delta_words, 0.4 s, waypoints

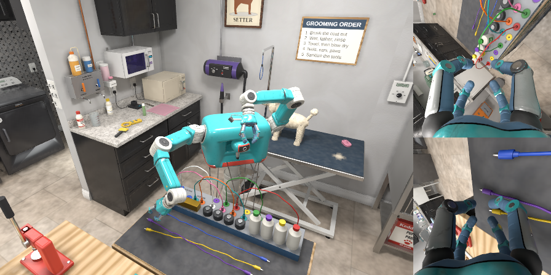R -263 926 895, -57 77 28, 12 41 -90, 32, tips 0 -22 123, 23 0 123, 0 23 123, -22 0 123. L 204 588 1031, 0 80 -60, -70 43 57, 44, tips 0 29 123, 29 0 123, 0 -29 123, -28 0 123. Base. Camera 1923, 0 48 88, 100 1 0

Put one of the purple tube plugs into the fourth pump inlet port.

R left 9 down 40 away 4 tipaway 4 open 1t500500500i501500500m500500500r500500500 L right 0 open 1t500500500i501500500m500500500r500500500 B500500500
